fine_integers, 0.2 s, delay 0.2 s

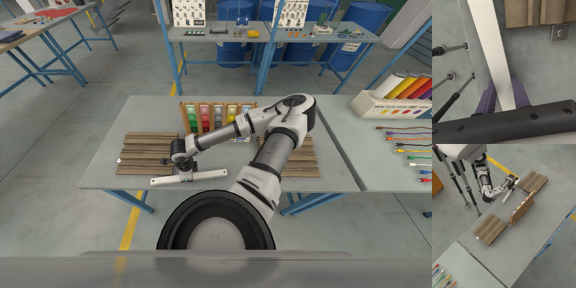R 508 121 13, 0 0 -100, 99 13 0, 28. Base. Head 0 54. Camera 243 0 645, 58 0 -81, 0 -100 0
50751,12140,1342,20668,23645,24,2780,0,0,0,10,9504

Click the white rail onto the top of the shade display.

50945,12056,3039,20666,23648,19,0,-12,11,-2,17,9503
